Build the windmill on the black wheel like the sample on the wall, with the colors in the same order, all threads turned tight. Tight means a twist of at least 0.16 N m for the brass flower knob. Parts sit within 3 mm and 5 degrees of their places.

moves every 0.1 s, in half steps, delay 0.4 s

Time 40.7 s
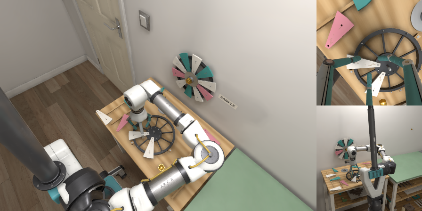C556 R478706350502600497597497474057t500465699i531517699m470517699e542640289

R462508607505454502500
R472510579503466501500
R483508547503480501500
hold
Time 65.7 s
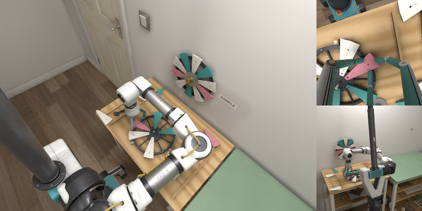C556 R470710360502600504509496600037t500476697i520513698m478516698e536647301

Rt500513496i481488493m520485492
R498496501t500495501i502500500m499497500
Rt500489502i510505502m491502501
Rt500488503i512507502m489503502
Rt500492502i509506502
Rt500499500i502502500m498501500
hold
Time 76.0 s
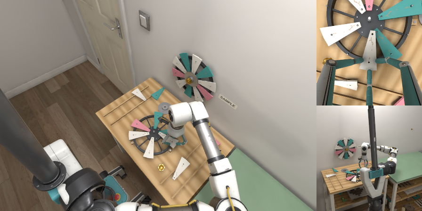C556 R522707330500600500587500550036t500475697i520516698m480512698e553648248

R496500502499484494500
R496504502
R498510501499496498500
R498512501
R497512499
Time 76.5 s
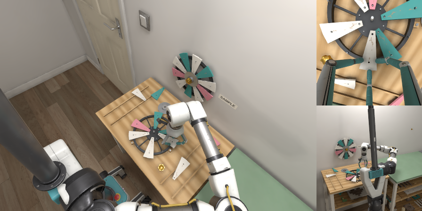C556 R523707330504600500582497557036t500475697i520516698m480512698e553648249

hold
hold
hold
hold
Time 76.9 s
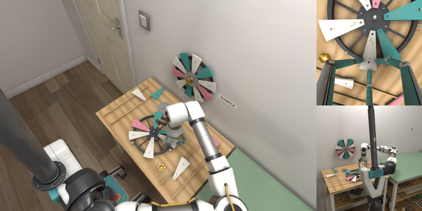C556 R523709330505600500580496560036t500475697i520516698m480512698e553648250

Rt500531489i461473480m539477481
Rt500515495i479484491m520488492
Rt500497501i502497500m498500500
Rt500490502i511502501m490505501
Rt500489502i513503501m487507502
Ri510504501m491506501
Rt500498500i502501500m498502500
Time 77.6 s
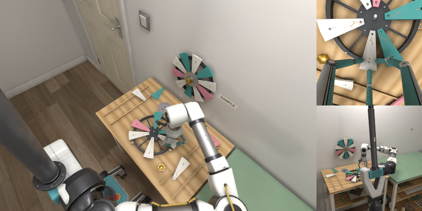C556 R523710330505600500580496560037t500475697i520515698m480512698e553649250

Rt500501500
R498492501i499500500m500499500
R498482501
R501476502500508500500
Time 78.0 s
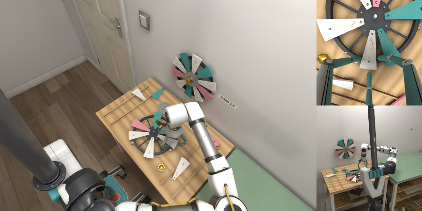C556 R523710330505600500580496560059t500464699i532518699m469518699e553649250

R505478506500522500500
R515484512497544499500
R527490518497566499500e500492513
R536492522496584502500e499492516
R544492525496596502500
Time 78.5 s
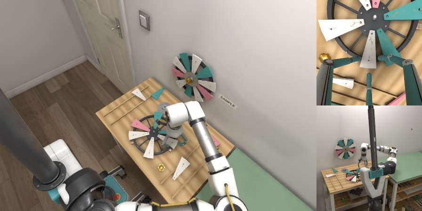C556 R523708330505600500581496559058t500465699i531518699m469518699e553648250

R547492526497602504500
R547494528497606504500
R548496525499608503500
R549496527499608503500
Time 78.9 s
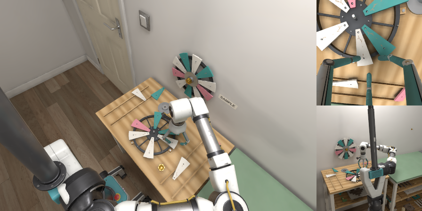C556 R527706333504600496596497528058t500465699i531518699m469517699e553647253

R548496525499606503500
R548496525499606503500
R548496525501606502500e500500500
R548498525502606504500e500498500
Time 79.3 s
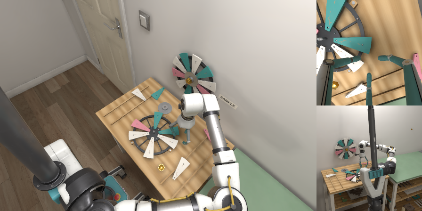C556 R535706337498600494594500466058t500465699i531518699m469517699e553647256

R548498525504606503500
R547498523504606503500
R546498524503606501500
R545498522503608501500
